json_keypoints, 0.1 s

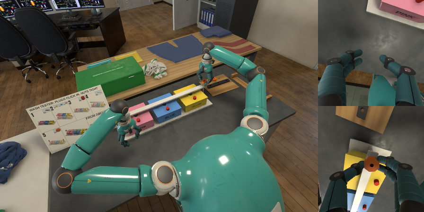R 559 -320 161, -1 0 -100, -95 -32 1, 25, tips 0 -21 145, 12 22 146, -12 20 146. L 361 277 160, 0 0 -100, 17 -98 0, 39, tips 0 29 146, 12 -28 147, -12 -28 147. Base. Camera -132 296 850, 66 -25 -71, -44 -89 -9
{"right": {"points": [559.9, -319.5, 280.5, 580.1, -312.7, 160.3, 537.5, -327.0, 160.7], "thumb": [0.0, -20.9, 144.7], "index": [11.5, 21.8, 146.3], "middle": [-11.5, 20.5, 146.0]}, "left": {"points": [362.0, 276.4, 280.5, 366.6, 247.3, 160.4, 356.3, 305.7, 160.5], "thumb": [0.0, 28.7, 145.7], "index": [11.5, -27.7, 146.6], "middle": [-11.5, -27.8, 146.6]}, "base": [0.0, 0.0, 0.000]}

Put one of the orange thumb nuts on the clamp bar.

{"right": {"points": [560.0, -319.9, 278.4, 573.5, -315.3, 158.3, 544.5, -325.0, 158.6], "thumb": [0.0, -1.4, 136.5], "index": [11.5, 4.2, 140.4], "middle": [-11.5, 5.3, 140.6]}, "left": {"points": [362.1, 276.6, 280.5, 366.7, 247.4, 160.4, 356.3, 306.0, 160.5], "thumb": [0.0, 28.8, 145.6], "index": [11.5, -27.9, 146.6], "middle": [-11.5, -27.6, 146.5]}, "base": [0.0, -0.3, 0.000]}
